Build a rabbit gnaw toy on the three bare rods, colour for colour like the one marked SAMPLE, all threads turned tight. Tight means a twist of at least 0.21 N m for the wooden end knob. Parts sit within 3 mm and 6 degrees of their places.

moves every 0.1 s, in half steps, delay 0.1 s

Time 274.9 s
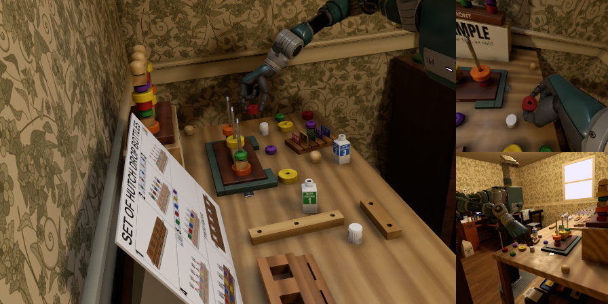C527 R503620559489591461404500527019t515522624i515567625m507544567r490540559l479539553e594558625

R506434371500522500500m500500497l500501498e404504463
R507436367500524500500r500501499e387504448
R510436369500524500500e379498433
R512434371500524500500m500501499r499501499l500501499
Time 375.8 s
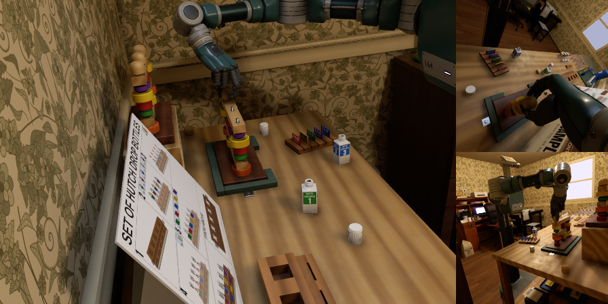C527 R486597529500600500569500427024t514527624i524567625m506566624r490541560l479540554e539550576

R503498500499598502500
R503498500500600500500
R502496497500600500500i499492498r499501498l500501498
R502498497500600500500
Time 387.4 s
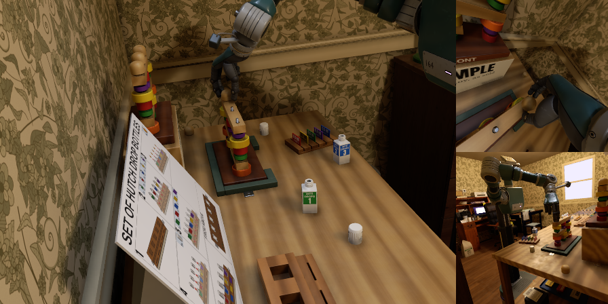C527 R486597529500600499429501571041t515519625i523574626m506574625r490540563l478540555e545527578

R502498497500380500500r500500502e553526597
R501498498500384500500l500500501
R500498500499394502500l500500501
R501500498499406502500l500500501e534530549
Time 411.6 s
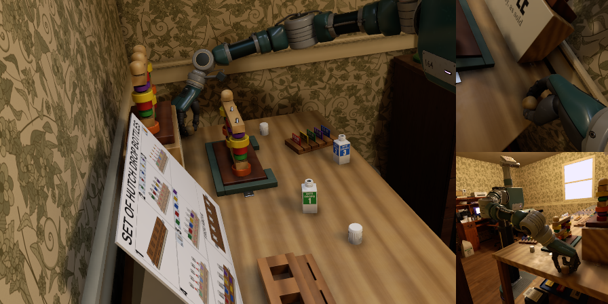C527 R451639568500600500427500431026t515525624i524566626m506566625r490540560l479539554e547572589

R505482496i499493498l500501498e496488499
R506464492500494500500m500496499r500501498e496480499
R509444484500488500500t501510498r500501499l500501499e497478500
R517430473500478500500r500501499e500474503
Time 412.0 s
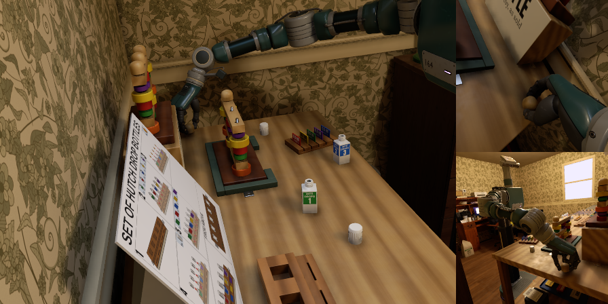C527 R452634567500600500429500429026t515525624i524566626m506566625r490541557l479540552e547568591

R525418459500468500500l500501499e496470499
R533412440500456500500r499501499l500501499e493466493
R539410425500446500500t501511497i499493498m500496498
R545412414500438500500r500502499
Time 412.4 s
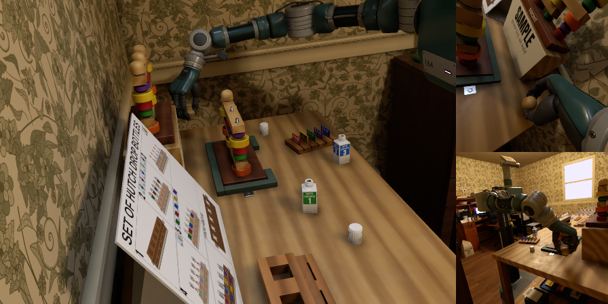C527 R455620560499600500445500417025t515525624i524566625m506566625r490542556l478541551e547563592

R549418407500434500500t502511497
R552426404501432498500
R553434402501428498500
R555442399501426498500
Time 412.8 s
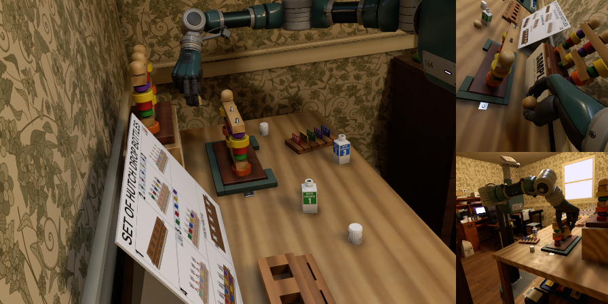C527 R464604542499600500486500401025t515525624i524566625m507566625r490543556l478542551e543557586

R558448399500428500500e468472428
R560456395500428500500e473470424
R563464392500430500500
R563478388501432498500
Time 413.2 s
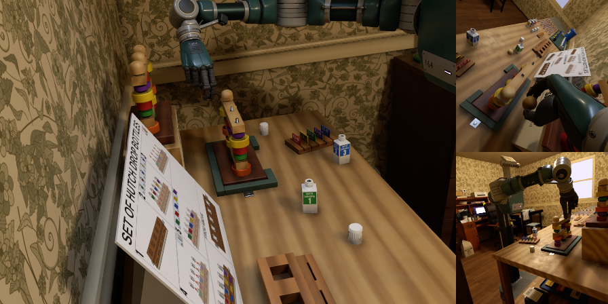C527 R475592519499600500542500409025t515525624i524566625m507566625r490543556l478542551e536551569

R560488383501436498500
R552500382501444498500
R546508385501452498500e490498387
R534512404500464500500e497498402
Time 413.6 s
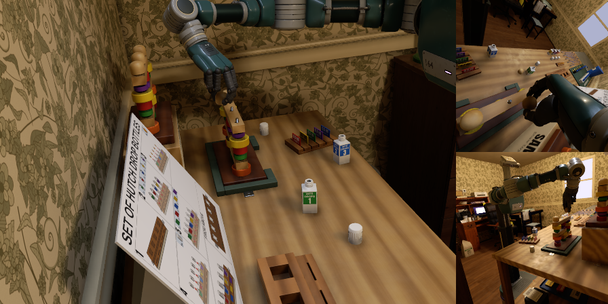C527 R485590498500600499573500432025t515525624i524566625m507566625r490543556l478542551e533551554

R521510429500478500500
R511508461500488500500
R504504484
hold
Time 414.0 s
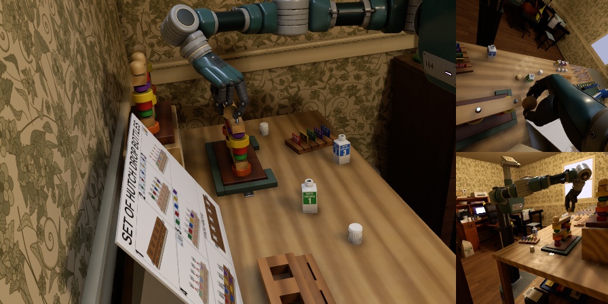C527 R489592483500600500585500447025t515525624i524566625m507566625r490543556l478542551e532551538

hold
R506500499
hold
hold
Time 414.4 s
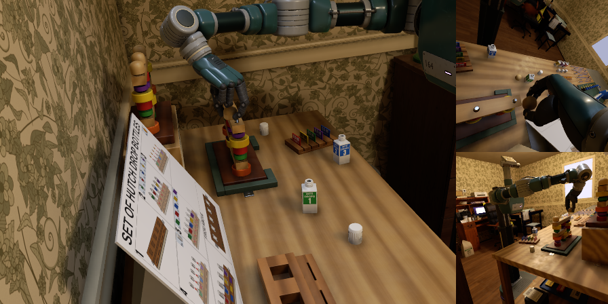C527 R489593483500600499585500448025t515525624i524566625m507566625r490543556l478542551e532551538

R511500513
R517502527
R520504534
R517504524
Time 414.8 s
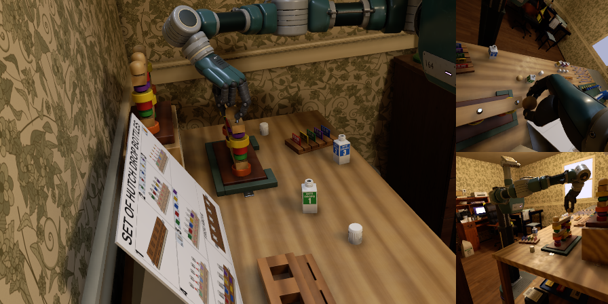C527 R490593485500600500585500448025t515525624i524566625m507566625r490543556l478542551e532551543

R512506511
R506506502
R503506500
R503504500
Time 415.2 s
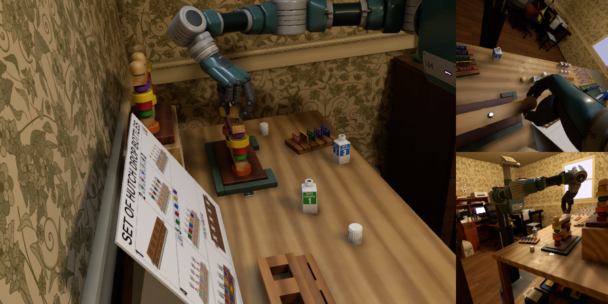C527 R492594489500600499585500448025t515525624i524566625m507566625r490543556l478542551e532553548

hold
R504500498
hold
hold
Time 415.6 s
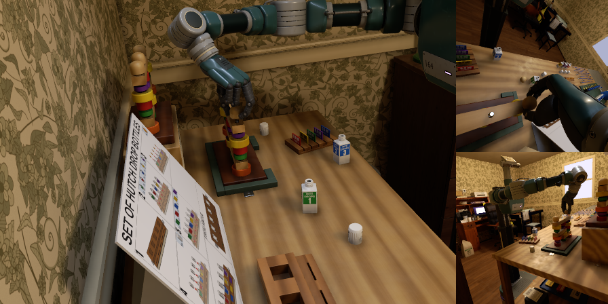C527 R492595489500600499585500448025t515525624i524566625m507566625r490543556l478542551e532553548

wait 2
R503502500
R503504500
R504506498
R504504498t503511498i498492498m500497499
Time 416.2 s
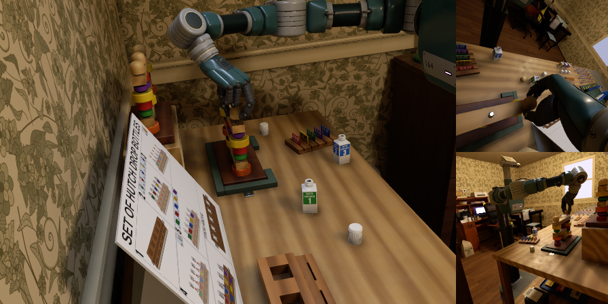C527 R492596489500600499585500448025t515525624i524566625m507566625r490543556l478542551e532554549

R504504498
R503504500
R503504500
R504504498
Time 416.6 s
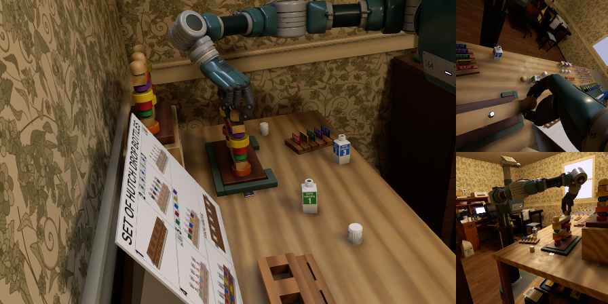C527 R492597489500600499585500448026t516525624i523566625m507565625r490543556l478542551e532554549

R504504498
R503498500
Rt500512498
R504500498
R504500498
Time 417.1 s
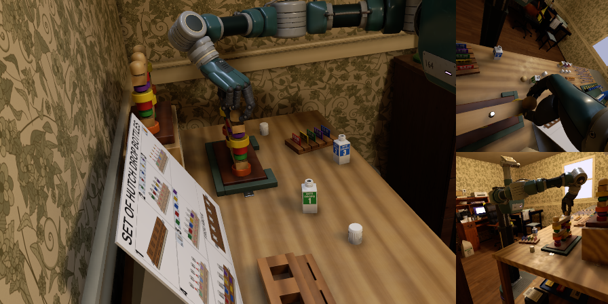C527 R492597489500600499585500448025t516525624i523566625m507565625r490543556l478542551e532554549

hold
hold
Rt500512497
R504500498500528500500t501518495i499489497m500494498r499500500
R501500498500566500500t501520494i499488496
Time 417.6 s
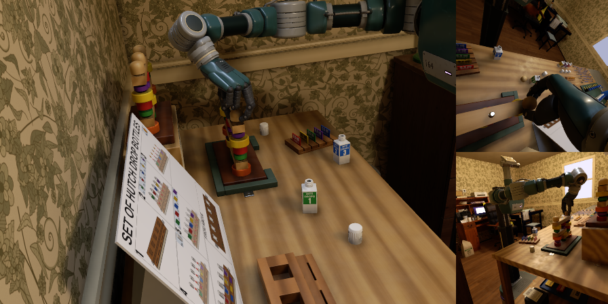C527 R492597489500600500585500447025t516525625i523566625m507565625r490543556l478542551e532554549

R503500500499594502500t501522494i499487496m499493498
R503500500499600502500t502521494i498487496
R503500500500602500500m499492497
R501500498498602499500
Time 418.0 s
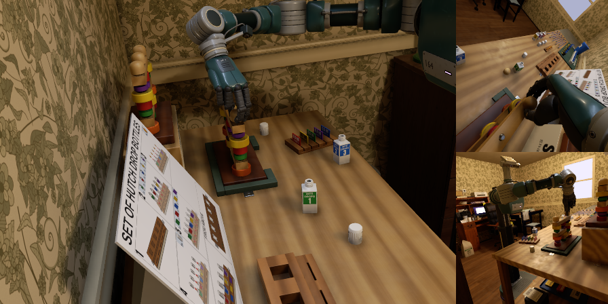C527 R492597489499600501537501407024t513526624i524565625m506565625r489543556l478542551e535557566

R501500498500602500500
R501498498500600500500t505521494
R501500498498600499500
R503500500497602500500
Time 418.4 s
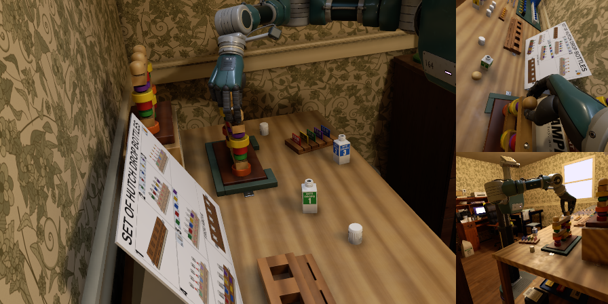C527 R492597489501600501468502405024t514526624i524565625m506565625r489543556l478542551e540553580

R504500498497602500500
R504500498500602500500
R502500497500602500500
R502500497500602500500
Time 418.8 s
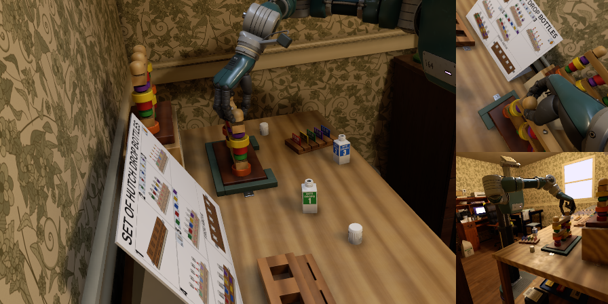C527 R492597489501600500414501449024t514526624i524565625m506565625r489543556l478542551e541547581

R502500497498602499500
R502500497498602499500
R502500497498602499500
R502500497501602498500
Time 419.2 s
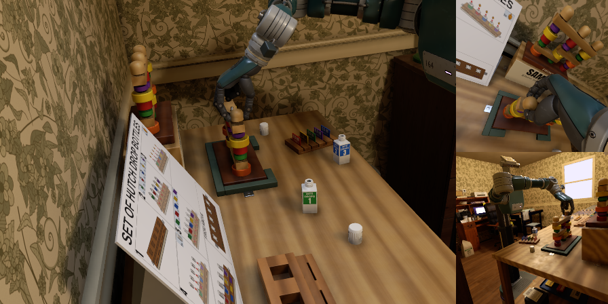C527 R492597489500600497403501526024t514526624i524565625m506565625r489543556l478542551e536544565

R504500498501602498500
R504500498501602498500t506521494i498487496
R505500496500602497500
R505500496500602497500
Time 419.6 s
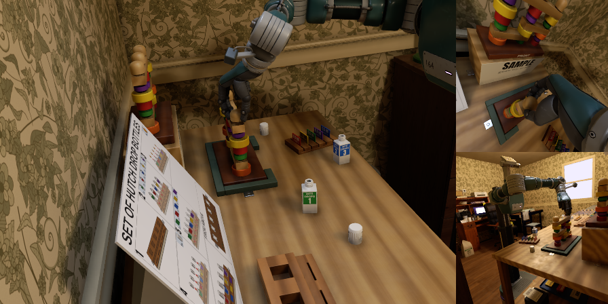C527 R492597489498600497443501582024t514526624i523565625m506565625r489543556l478542551e532547548

R505502496500602497500
R505500496500602497500
R505500496498580499500
R503498495498544499500
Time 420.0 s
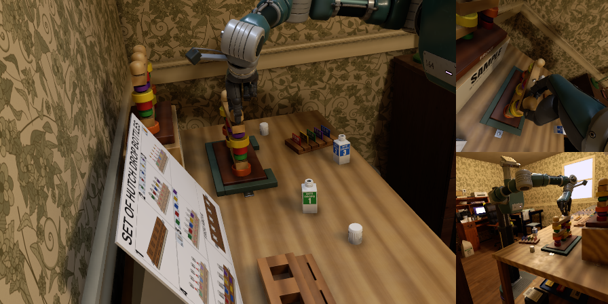C527 R492597489497600499501501600024t515526624i523565625m506565624r489543556l478542551e533540536

hold
hold
hold
R502500497500500500500
hold
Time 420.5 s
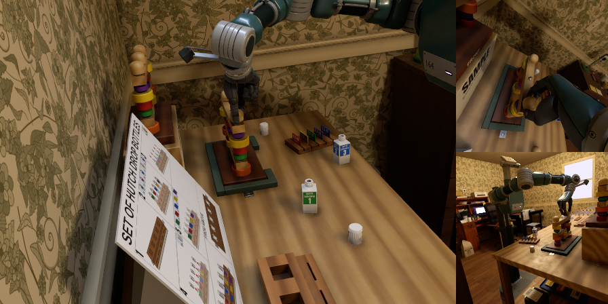C527 R492597489497600499512502599024t515526624i523565625m506565624r489543556l478542551e534538533

hold
hold
R502498497501496498500t503513497i499492498m500496499
R503498495502492497500t501502500i500499500m500499500e504490491
R503500495502486497500t500499500i500501500m500501500
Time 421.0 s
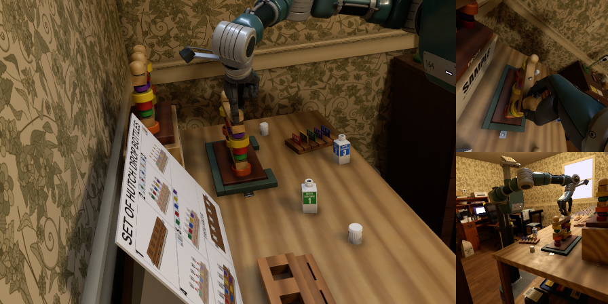C527 R492597489497600500510501599025t515526624i523565626m506565625r489543556l478542551e534538533

R503500495501474498500t500499500i500501500m500501500e507472500
R502500497501438498500t500498500i500501500m500502500e509458526
R504498498501400498500t500497500i500502500m500502500
R506498499501378498500t500494500i500507500m500506500r500498502l500499502e507460579
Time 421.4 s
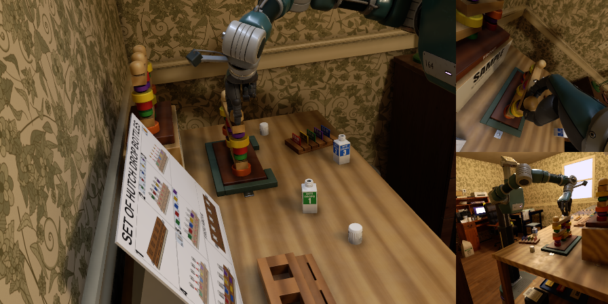C527 R492597489498600500480500598030t514524625i524568626m506569625r489543556l478542551e536533534

R506498499501374498500m501507500r500499504l500499503
R504498498503374500500t500497500m501505500r500498507l501498506
R501498498502374501500m500501500l501500504
R501498498500374500500t501500500r500500504l500500502
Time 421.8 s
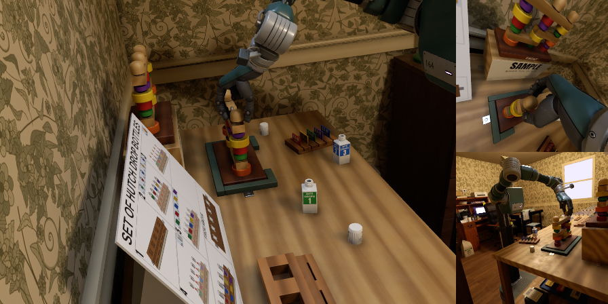C527 R492597489500600499411500546041t514519625i524574626m506575625r490541561l478540555e538526552

R503498500500376500500m500499500r500500502l500500502
R503500500502388501500r500500502e521528591
R501498498502400501500
R501498496500408500500r500500501l501500501
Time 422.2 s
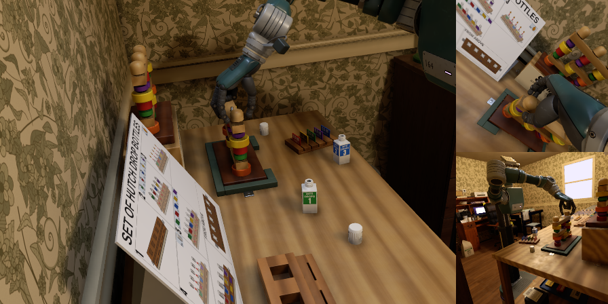C527 R493597489500600500406500466041t515519625i524575626m506574625r490541565l478540558e542531574

R500498497498414499500r500499501
R500500500498420499500l500500501e501538526
R500500500500422500500e496532509
R500500497500420500500l500499501
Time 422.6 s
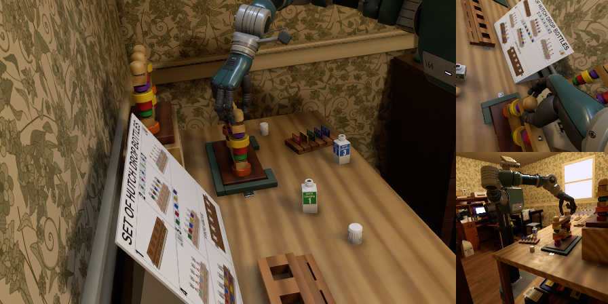C527 R493597489500600500447500415041t515519625i524575626m506574625r490540566l478540559e543538582

R502500497500418500500
R502502497500412500500
R504500498500402500500e473546449
R502500497502390501500
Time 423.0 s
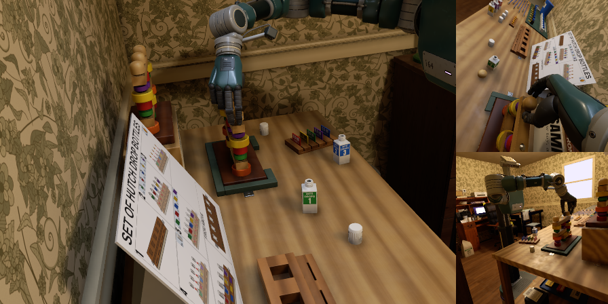C527 R492597489500600500497500400041t515519625i524575626m506574625r490540566l478539560e540546579

R502498497500382503500
R505500496502376501500e470514373
R504500498502372501500
R504500498502378501500
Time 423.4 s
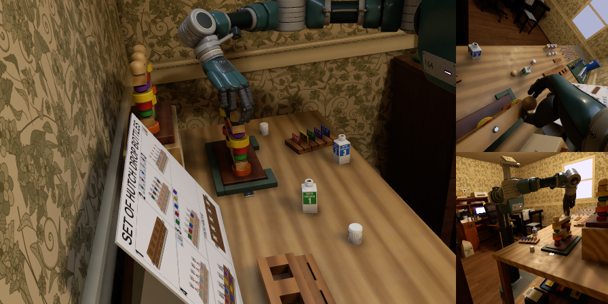C527 R492597489500600499572500430041t515519625i524575626m506574625r490540566l478539560e533552560

R507500497503418500500
R506498499503464500500
hold
hold
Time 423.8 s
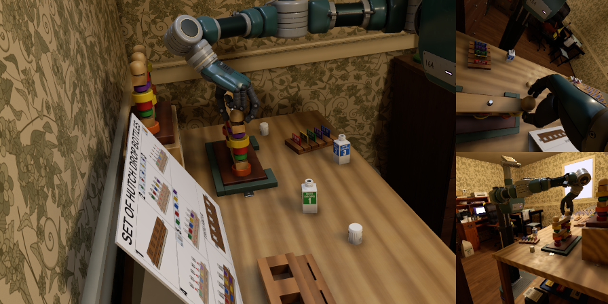C527 R493597488501600498596499472041t515519625i524575626m506574625r490540566l478539560e532552540

hold
hold
R502500497502500501500
hold
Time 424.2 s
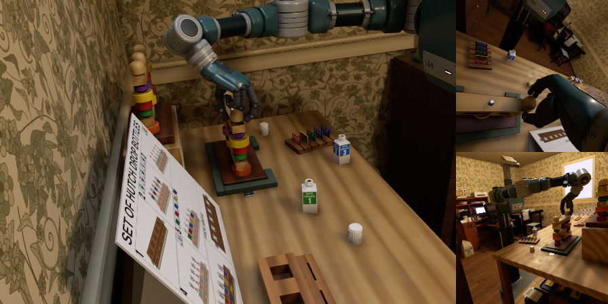C527 R492597488501600499596499471041t515519625i524575626m506574625r490540566l478539560e532552540

R503500500
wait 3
Rt500506499i500493499m500495500
R507498500500504500500t500511499i500488499m500490500
R506498502500508500500t500507500i500494500m500494500
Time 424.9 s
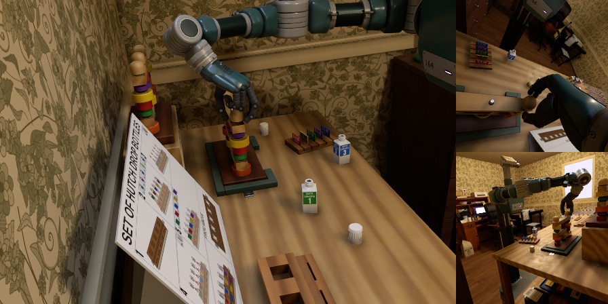C527 R492597488500600499596499472038t515520624i524573626m506573625r490540566l478539560e532552539

R506498502500510500500t500504499i500499499m500500499l501500499
R506498499500512500500t502511497i499497498m500499498r500500497l501501498
R504498498500514500500t503518495i499493498m500495498l501500497
R504498498500518500500r500500497l501500497
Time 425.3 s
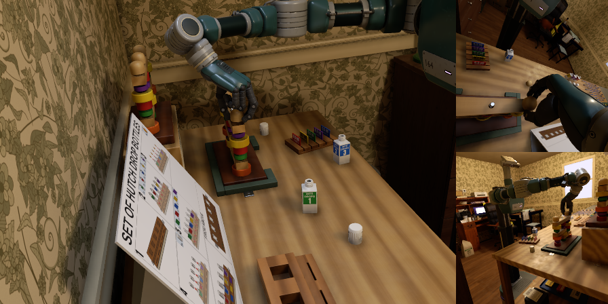C527 R492597489500600499594499465027t514525624i524567625m506568624r490540565l479539559e532552543

R506498499500522500500t503517495i499490498m500494498r500500497l501500498
R504498498499540502500t503518495m499493498r500500497l501500498
R503498500499568502500r500500497l500500498
R503498500500592500500r500501497l500500498
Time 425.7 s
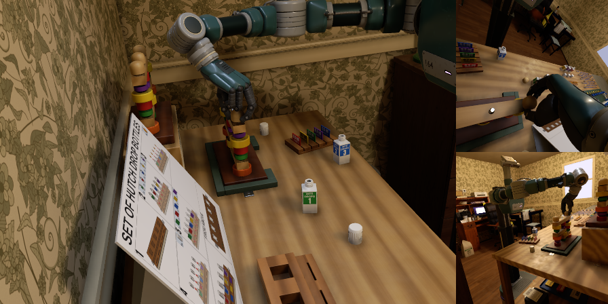C527 R492597489500600499586500449024t514527624i524566625m506565624r490540561l479539555e532553549

R503498500500600500500
R503498500500602500500i498490497r500501498l500501498
R504498498499602502500
R502498497499602502500
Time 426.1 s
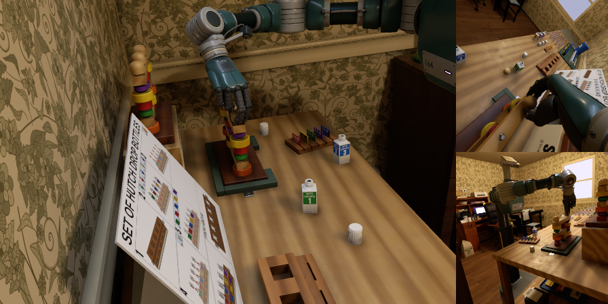C527 R492597489500600501536501407024t513527624i524567625m505565624r490541558l479540553e536555569

R502498497500602500500r500501499l500501499
R502498497500602500500
R502498497500602500500
R502498497499602502500m501495498r500501499l500501499
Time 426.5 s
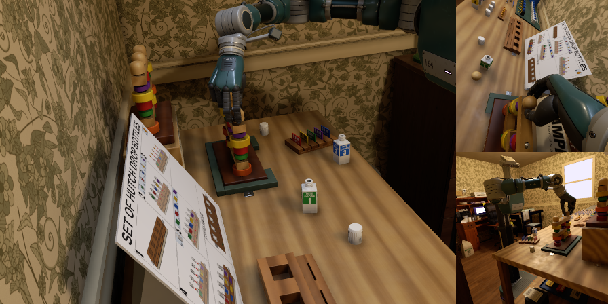C527 R492597489501600501466502406024t513527624i524566625m505565624r490541557l478541552e541550581

R502498497499602502500
R501498496500602500500
R501498496500602500500
R501496496500602500500
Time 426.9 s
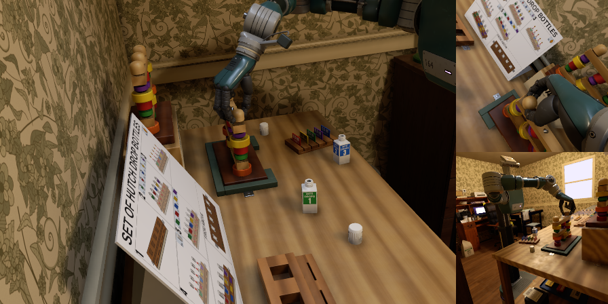C527 R493597489502600500413502450024t512527624i524566625m506565624r490542556l478542551e541543580

R500496497500602500500
R500496497500602500500t506518495r499501500
R501496498502604501500
R501496498502604501500
